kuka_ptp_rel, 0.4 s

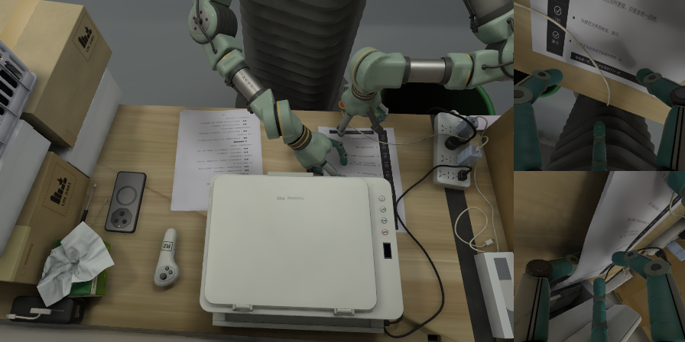R joints 53 -10 -74 56 -119 59 104, 470 269 794, -5 69 -72, -31 67 67, 38, tips 0 -26 147, 24 14 147, -24 14 147. L joints 45 56 -75 129 -155 112 16, 300 260 793, -12 4 -99, 95 -30 -12, 103, tips 0 60 146, 51 -30 147, -52 -30 147. Torso joints 392. Base. Camera 853 249 1667, -32 -18 -93, -41 91 -4

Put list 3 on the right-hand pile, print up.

R: PTP_REL {A1 0.06, A2 0.17, A3 0.01, A4 0.29, A5 -0.22, A6 0.12, A7 1.06}
R: GRIP(22.9)
R: SET_thumb({thumb_x 0.0, thumb_y 5.6, thumb_z 0.4})
R: SET_index({index_x -4.2, index_y -1.7, index_z 0.5})
R: SET_middle({middle_x 4.2, middle_y -1.7, middle_z 0.5})
L: PTP_REL {A1 0.09, A2 -0.02, A3 -0.01, A4 0.13, A5 0.01, A6 0.13, A7 0.06}
L: GRIP(103.9)
